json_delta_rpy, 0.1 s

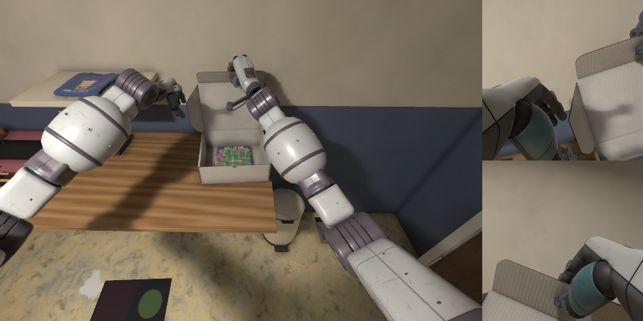R 990 32 1180, 82 35 -45, 47 4 88, 0, tips 21 48 153, 30 67 155, 6 66 153. L 917 231 1084, 35 -22 -91, -93 -17 -32, 51, tips 22 -22 153, 30 -94 154, 6 -94 154. Base. Head 0 43. Camera 163 0 1504, 73 0 -68, 0 -100 0

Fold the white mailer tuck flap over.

{"right": {"position": {"x": -0.3, "y": 0.7, "z": -1.1}, "rotation": {"roll": 0.2, "pitch": -0.7, "yaw": 0.0}}}
